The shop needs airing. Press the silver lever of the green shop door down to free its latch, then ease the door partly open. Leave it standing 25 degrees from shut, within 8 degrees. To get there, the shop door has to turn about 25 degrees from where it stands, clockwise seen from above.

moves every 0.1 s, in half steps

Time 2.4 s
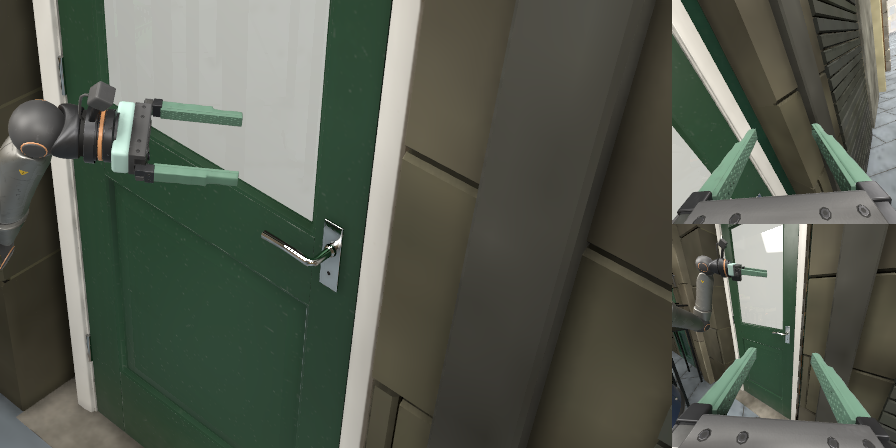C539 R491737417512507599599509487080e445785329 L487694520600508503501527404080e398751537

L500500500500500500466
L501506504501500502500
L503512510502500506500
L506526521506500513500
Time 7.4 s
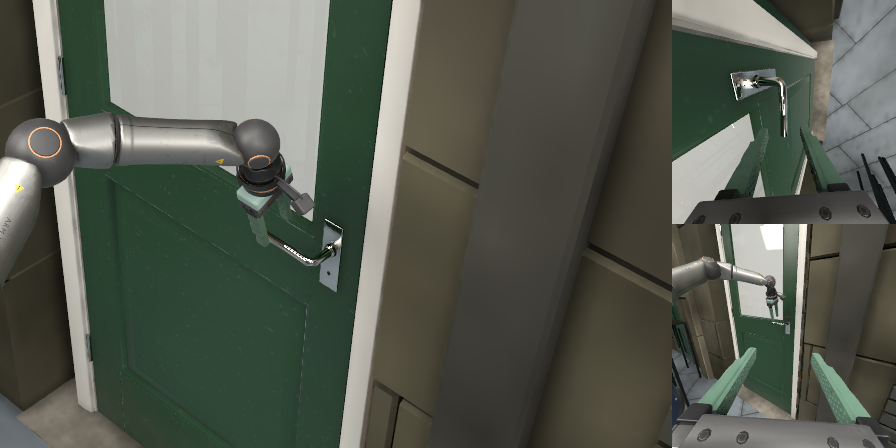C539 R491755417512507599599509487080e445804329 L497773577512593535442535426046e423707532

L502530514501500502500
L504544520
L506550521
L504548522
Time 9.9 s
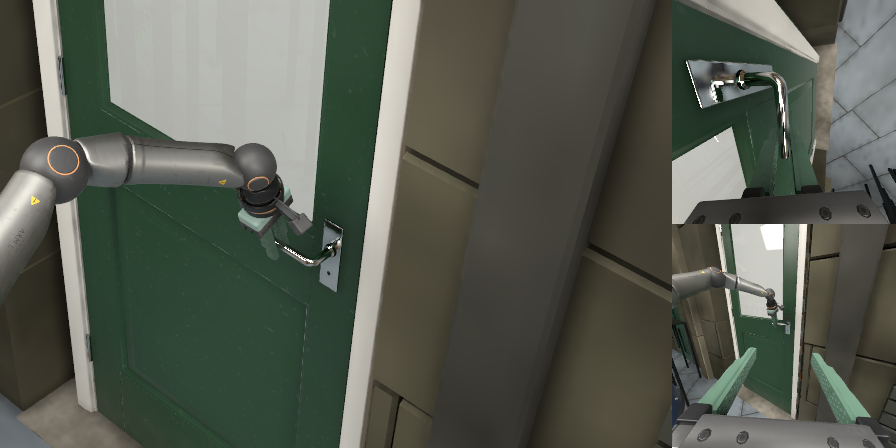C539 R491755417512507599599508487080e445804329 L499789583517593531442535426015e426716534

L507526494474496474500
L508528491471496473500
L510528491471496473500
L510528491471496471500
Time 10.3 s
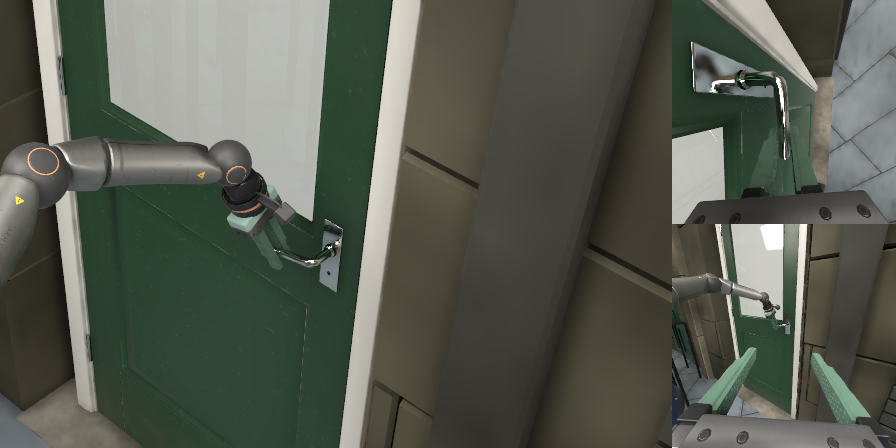C539 R491755417512507599599508487080e445804329 L501794582538592514449533420015e419722539

L511528488471496471500
L513528488471496473500e481528507
L515528485472496475500e493524506
L515526485472496475500e495526506
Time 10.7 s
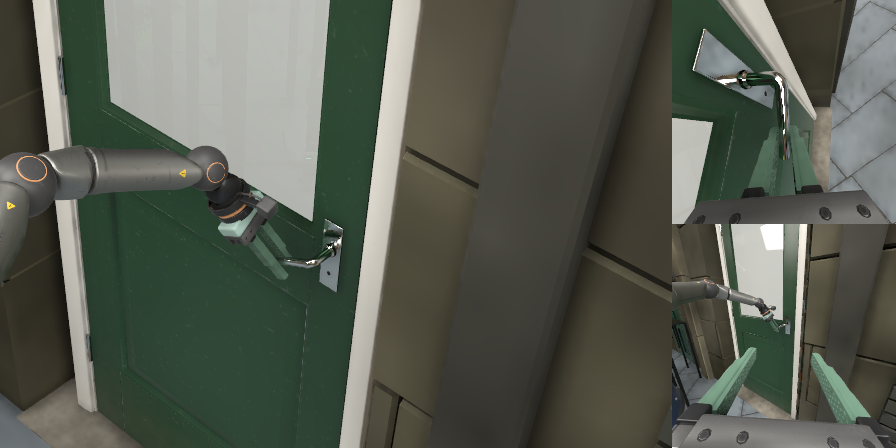C539 R491755417512507599599508487080e445804329 L503797580554584501455529415015e414728541

L513522488477498479500e499520502
L510518491484498488500e502516501
L506516492488498495500e506510500
L505514494e508506500
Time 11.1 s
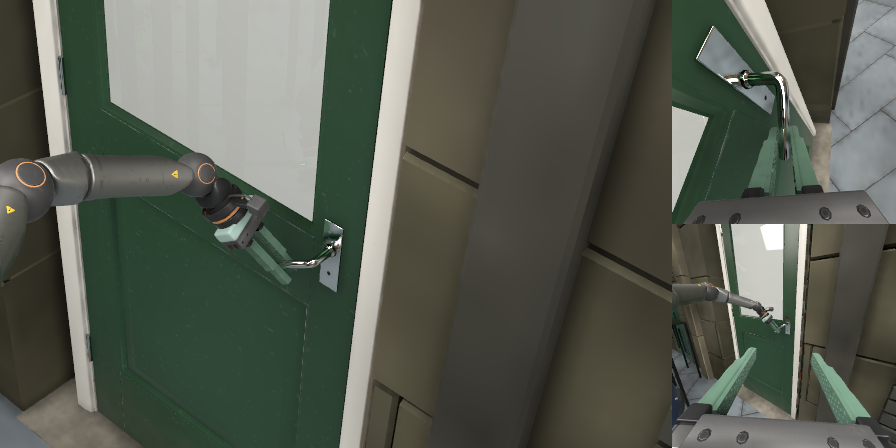C539 R491755417512507599599508487080e445804329 L505799579564577493459526413016e413731542

hold
hold
L500514492
L496514487495500504500
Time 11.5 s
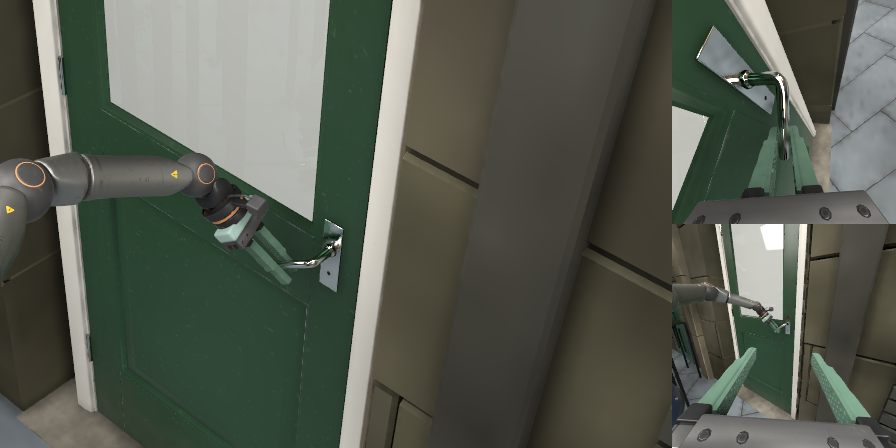C539 R491755417512507599599508487080e445804329 L505799579564576493459526413016e412731542

L485514477495502504500
L474514466495506504500
L461514457495508506500
L451512452498510507500
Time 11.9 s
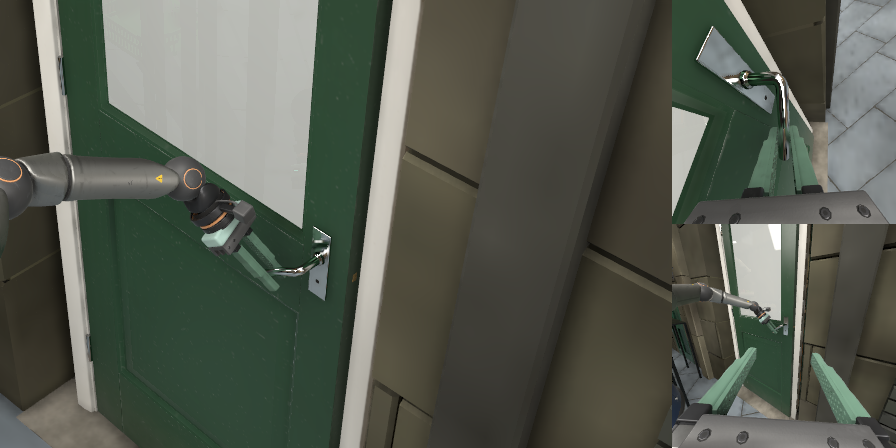C539 R491755417512507599599509487080e445804329 L499798573563577490454527415016e405731543

L439510449501512512500
L431508449505512517500
L430506454512512521500
L433504461517510524500
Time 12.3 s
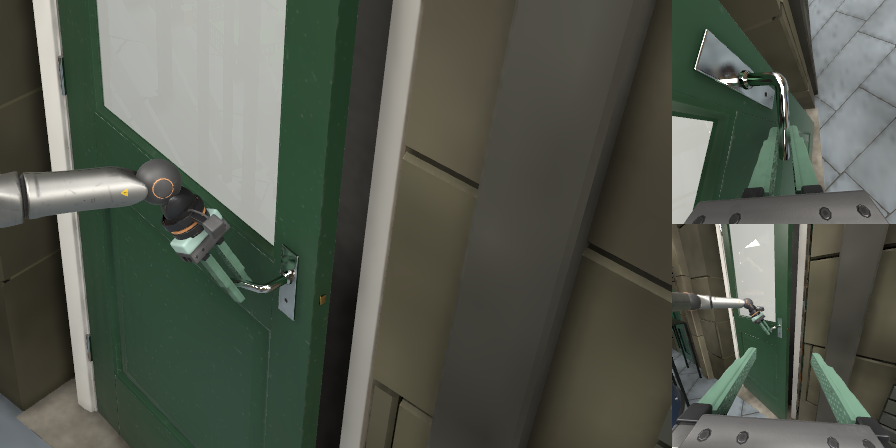C539 R491755417512507599599508487080e445804329 L486796564553584492442530424016e389742542

L437500468520508525500
L438498474522506525500
L441496475523506522500
L439496476523506522500
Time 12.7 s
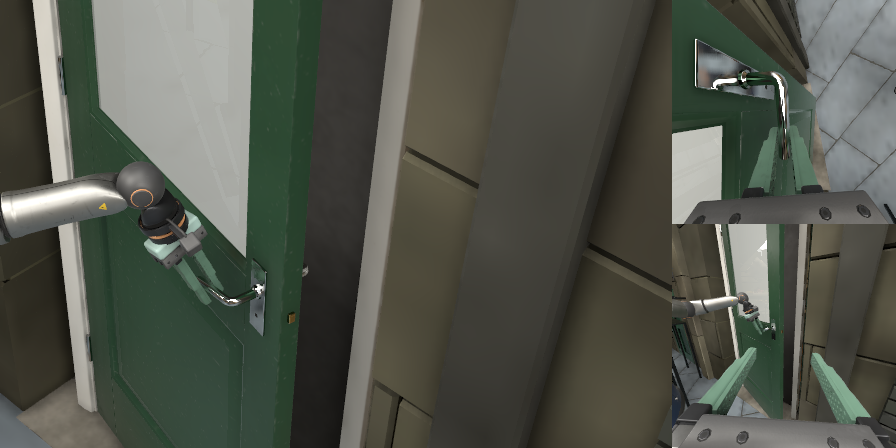C539 R491755417512507599599509487080e445804329 L473793559540591505431534435015e382752540

L439494478523506522500
L437492477525506522500
L433492476524508518500
L432494474520508517500
